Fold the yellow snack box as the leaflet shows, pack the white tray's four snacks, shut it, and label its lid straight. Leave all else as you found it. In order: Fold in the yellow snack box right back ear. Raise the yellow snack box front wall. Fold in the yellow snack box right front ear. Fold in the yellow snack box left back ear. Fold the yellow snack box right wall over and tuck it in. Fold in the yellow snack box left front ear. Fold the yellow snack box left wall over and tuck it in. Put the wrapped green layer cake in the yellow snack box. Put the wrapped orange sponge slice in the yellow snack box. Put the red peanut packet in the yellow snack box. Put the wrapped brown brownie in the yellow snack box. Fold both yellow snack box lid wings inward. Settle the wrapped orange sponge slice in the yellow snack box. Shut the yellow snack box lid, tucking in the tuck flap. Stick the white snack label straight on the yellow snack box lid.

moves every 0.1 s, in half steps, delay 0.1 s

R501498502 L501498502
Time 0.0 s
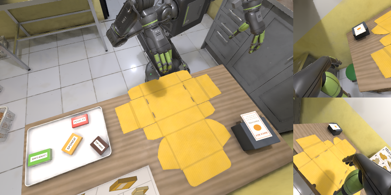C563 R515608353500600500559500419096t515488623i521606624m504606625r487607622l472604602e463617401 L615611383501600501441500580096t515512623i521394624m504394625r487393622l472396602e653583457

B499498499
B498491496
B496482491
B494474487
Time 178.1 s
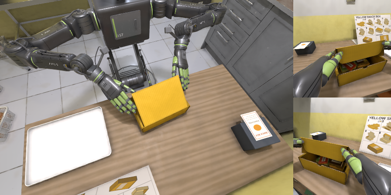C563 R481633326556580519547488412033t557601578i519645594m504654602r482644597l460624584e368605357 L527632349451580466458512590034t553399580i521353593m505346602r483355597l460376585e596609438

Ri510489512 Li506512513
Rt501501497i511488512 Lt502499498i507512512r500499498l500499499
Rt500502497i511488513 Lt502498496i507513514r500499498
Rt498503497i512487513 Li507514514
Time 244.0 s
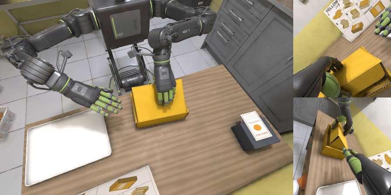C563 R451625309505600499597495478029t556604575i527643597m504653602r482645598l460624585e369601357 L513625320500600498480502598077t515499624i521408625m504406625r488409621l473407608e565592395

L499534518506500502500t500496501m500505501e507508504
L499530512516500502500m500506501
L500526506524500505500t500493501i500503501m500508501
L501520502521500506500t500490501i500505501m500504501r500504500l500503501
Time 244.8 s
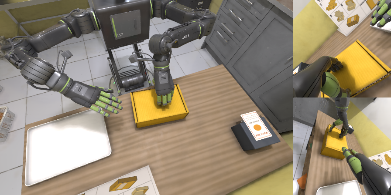C563 R451626309505600499597495478029t556604575i527643597m504653602r482645598l460624585e369602357 L512631323497600509480491598069t515494625i521410625m504409625r487409621l472407608e565594395

L505500505502500499500t500496500i500506500m500506501r500506500l500504501
L523472507494500498500t500491500i500511500m500512501r500512500l500515501
L544442513484498498500t500491499m500512500r500512500
L571442522474498495500t500492500i500512500m500512500r500512500l500511500
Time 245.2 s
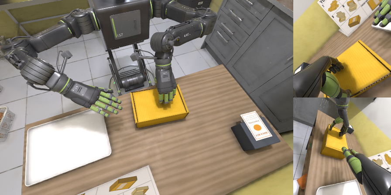C563 R451626309505600499597495478029t556604575i527643597m504653602r482645598l460624585e369602357 L516628323498600505480495598057t515490625i521418626m504418626r487417622l473418610e566594396

L589466529467500491500t500491500i500505500m500506500r500505500
L597482532465500492500t500491500i500505500m500505500r500505500l500504500e576514584
L598486530465498492500t500498499i500503499r500504500
L600488528463498492500t501486497i500512498m500507498
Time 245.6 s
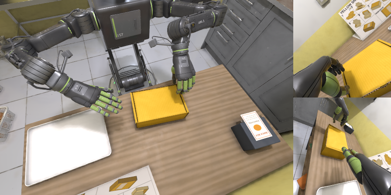C563 R451625309505600499597495478029t556604575i527643597m504653602r482645598l460624585e369602357 L535621328504598480479520596039t515480625i521426626m504427626r488426622l472425609e581594411

L599492524465500492500t500496499i500503499m500502499
L601500510467498491500t501485497i500506499m500504499
L604508494467498491500t499504501i500496501m500498501e531538575
L602516483467498491500e522538562
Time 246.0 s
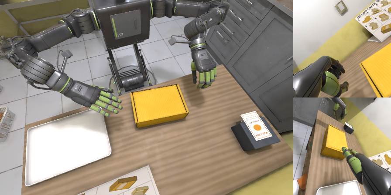C563 R451625309505600499597495478029t556604575i527643597m504653602r482645598l460624585e369602357 L558620329510589455480546587023t516469622i521433624m504431624r488429622l472426609e594602431

L604518479469498493500t499508502e516538554
Re502502499 L604520477469500493500e510538544
L602520479469498493500e505542535
L602516479469498493500e502544523
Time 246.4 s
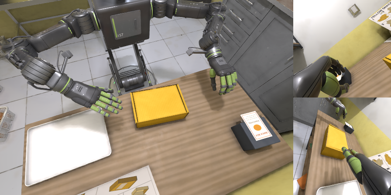C563 R451626309505600499597495478029t556604575i527643597m504653602r482645598l460624585e369602357 L581623323515575436483566573033t515477624i521429625m504429625r488429622l472426609e597610443

L602518477467498491500e498548508
L599520474467498491500e492564498
L591524472471500492500e483588481
L574542461477500493500e468604458
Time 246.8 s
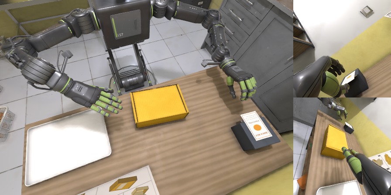C563 R451626309505600499597495478029t556604575i527643597m504653602r482645598l460624585e369601357 L603627317520557421486582556033t515477624i521429625m504429625r488429622l472426609e597621445

L553558453487498496500e454604441
L526542468494498500500e463570456
L507514490
hold
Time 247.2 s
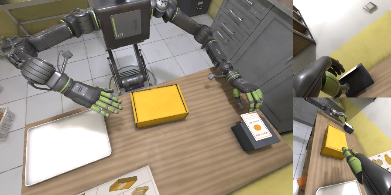C563 R451626309505600499597495478029t556604575i527643597m504653602r482645598l460624585e369601357 L613637309521551416487586549033t515477624i521429625m504429625r488429622l472426609e590639436

hold
hold
hold
L498496499
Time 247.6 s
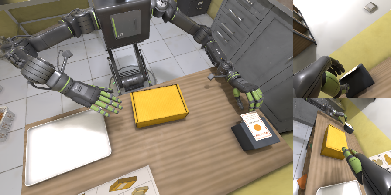C563 R451625309505600499597495478029t556604575i527643597m504653602r482645598l460624585e369601357 L613637309521550416487587549033t515477624i521429625m504429625r488429622l472426609e589640436

L496496499
L496496501
hold
hold
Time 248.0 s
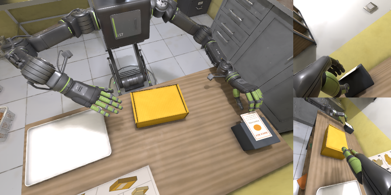C563 R451626309505600499597495478029t556604575i527643597m504653602r482645598l460624585e369601357 L612636309521550416487587548033t515477624i521429625m504429625r488429622l472426609e589640436

hold
L503498488
L506498473
L503498466
L504496470
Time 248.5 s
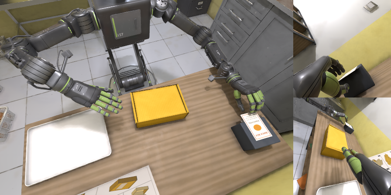C563 R451625309505600499597495478029t556604575i527643597m504653602r482645598l460624585e369601357 L613637306521550416487587548033t515477624i521429625m504429625r488429622l472426609e588640432

L502496484
hold
hold
hold
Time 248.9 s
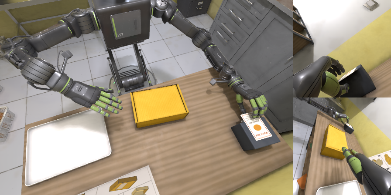C563 R451626309505600499597495478029t556604575i527643597m504653602r482645598l460624585e369601357 L614636301521550416487587548033t515477624i521429625m504429625r488429622l472426609e586640427

hold
hold
L499498502
L501498502
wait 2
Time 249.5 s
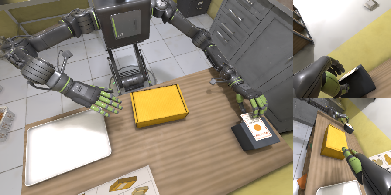C563 R451625309505600499597495478029t556604575i527643597m504653602r482645598l460624585e369601357 L614636301521550416487587548033t515477624i521429625m504429625r488429622l472426609e586641427

hold
Lt500494500i500504500m500505500r500505500l500505500
hold
Li500504500m500505500r500505500l500505500
Lt500496500i500504500m500505500r500505500l500505500
Lt500496500i500504500m500505500r500505500l500505500
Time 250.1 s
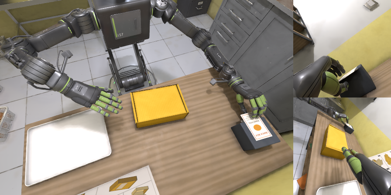C563 R451626309505600499597495478029t556604575i527643597m504653602r482645598l460624585e369601357 L614636301521550416487587548024t515472624i521433625m504434625r488433622l472431609e586641427

Lt500496500i500504500m500505500r500505500l500505500
Lt500496500i500504500m500505500r500505500l500505500
Lt500496500i500504500m500505500r500505500l500505500
Lt500496500i500505500m500505500r500505500l500505500
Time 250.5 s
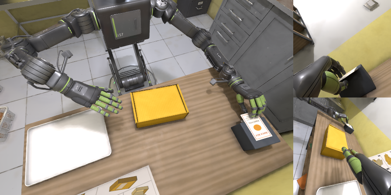C563 R451626309505600499597495478029t556604575i527643597m504653602r482645598l460624585e369601357 L614636301521550416487587548014t515467624i521438625m504440625r487439622l472437609e586641427

Lt500496500i500505500m500505500r500505500l500505500
Lt500495500i500505500m500505500r500505500l501505500
Lt500495500i500505500m500500499r500505500l501505500
Lt500497500i500505500
